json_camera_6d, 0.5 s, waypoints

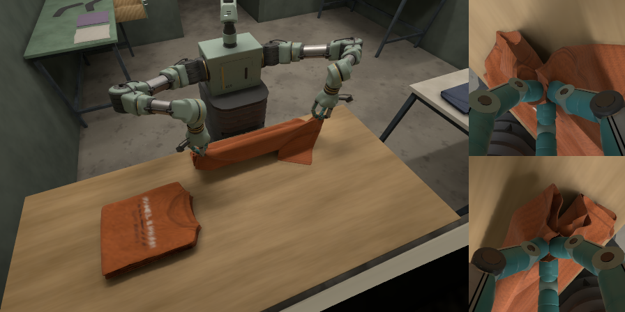R -139 -16 944, 0 56 83, -35 -77 53, 3, tips 0 -6 147, 8 6 146, -9 7 146. L 400 -186 1057, 1 56 83, 36 77 -53, 3, tips 0 8 146, 9 -7 146, -8 -5 146. Base. Camera 893, -2 -61 -79
{"right": {"position": [-0.139, -0.016, 0.944], "rotation": [-0.936, 0.291, -0.199, -0.352, -0.773, 0.528], "gripper": 0.003, "thumb": [0.000, -0.006, 0.147], "index": [0.008, 0.006, 0.146], "middle": [-0.009, 0.007, 0.146]}, "left": {"position": [0.400, -0.186, 1.057], "rotation": [0.934, -0.297, 0.196, 0.356, 0.770, -0.529], "gripper": 0.003, "thumb": [0.000, 0.008, 0.146], "index": [0.009, -0.007, 0.146], "middle": [-0.008, -0.005, 0.146]}, "base": [0.000, 0.000, 0.000]}

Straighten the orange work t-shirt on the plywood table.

{"right": {"position": [-0.164, -0.103, 0.931], "rotation": [-0.936, 0.291, -0.196, -0.350, -0.825, 0.444], "gripper": 0.037, "thumb": [0.000, 0.023, 0.126], "index": [-0.023, -0.014, 0.116], "middle": [0.025, -0.015, 0.115]}, "left": {"position": [0.375, -0.274, 1.045], "rotation": [0.935, -0.296, 0.197, 0.355, 0.823, -0.443], "gripper": 0.034, "thumb": [0.000, -0.020, 0.126], "index": [-0.024, 0.013, 0.116], "middle": [0.025, 0.014, 0.116]}, "base": [0.000, 0.000, 0.000]}
